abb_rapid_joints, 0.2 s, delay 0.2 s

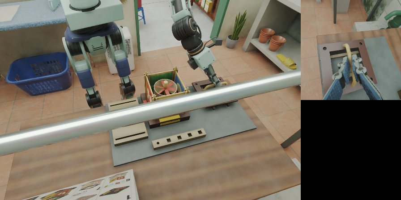R joints -62 70 -49 91 -65 -44 -133, 606 390 889, 39 45 -80, 92 -17 35, 9. Torso joints 443. Camera 978 -85 1434, -58 26 -77, 42 91 -1
MoveAbsJ [-62.4,69.9,-49.2,91.4,-65.2,-44.0,-132.7], vmax, fine, tool0;
g_MoveTo 8.6;
Set_torso [442.7];

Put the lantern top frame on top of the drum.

MoveAbsJ [-69.3,62.3,-53.0,96.2,-74.0,-34.5,-112.7], vmax, fine, tool0;
g_MoveTo 0.0;
